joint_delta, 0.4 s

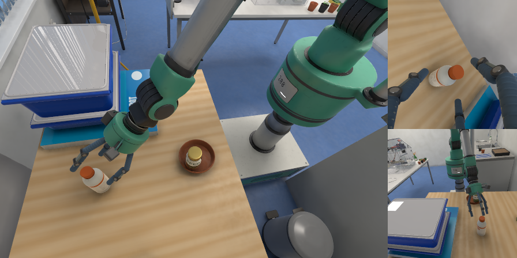R joints -16 31 37 78 -2 -11 92, 942 260 154, 68 20 -70, 67 19 71, 104. Torso joints 163. Camera 746 496 690, -19 -51 -84, -97 21 10

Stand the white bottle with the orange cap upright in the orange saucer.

R499565488440522507483500
